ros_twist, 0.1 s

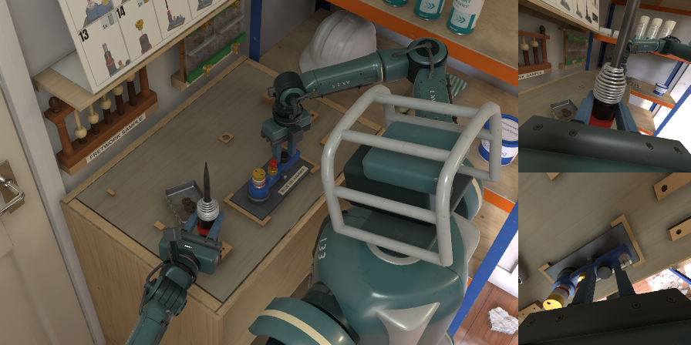R 427 -275 971, -1 0 -100, -30 -96 0, 33. L 386 44 1088, 32 -94 -9, -95 -32 0, 35. Base. Camera -122 599 2101, 38 -53 -76, -79 -61 4

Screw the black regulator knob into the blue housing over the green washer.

right_twist: {linear: {x: -0.001, y: -0.003, z: 0.002}, angular: {x: 0.01, y: -0.03, z: 2.10}}
right_gripper: {position: 0.033}
left_twist: {linear: {x: 0.000, y: 0.000, z: 0.000}, angular: {x: 0.00, y: 0.00, z: 0.00}}
left_gripper: {position: 0.026}
cmd_vel: {linear: {x: 0.000, y: 0.000}, angular: {z: 0.00}}
